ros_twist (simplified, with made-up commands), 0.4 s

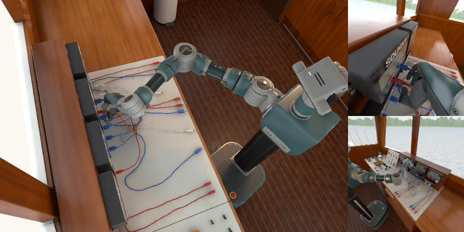R 568 -547 995, 42 -16 -89, -33 -94 1, 12, tips 17 28 106, 17 66 108, 6 43 74, -10 40 65, -22 39 59. Base. Camera 745 -9 1985, -35 -30 -89, -76 64 8

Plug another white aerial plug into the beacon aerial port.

twist: {linear: {x: -0.148, y: 0.009, z: 0.068}, angular: {x: 0.14, y: -0.02, z: -0.25}}
gripper: {position: 0.012}
thumb: {thumb_x: 0.000, thumb_y: 0.000, thumb_z: 0.000}
index: {index_x: 0.000, index_y: 0.000, index_z: 0.000}
middle: {middle_x: 0.000, middle_y: 0.000, middle_z: 0.000}
ring: {ring_x: 0.000, ring_y: 0.000, ring_z: 0.002}
little: {little_x: 0.000, little_y: 0.000, little_z: 0.000}
cmd_vel: {linear: {x: 0.000, y: 0.000}, angular: {z: 0.000}}
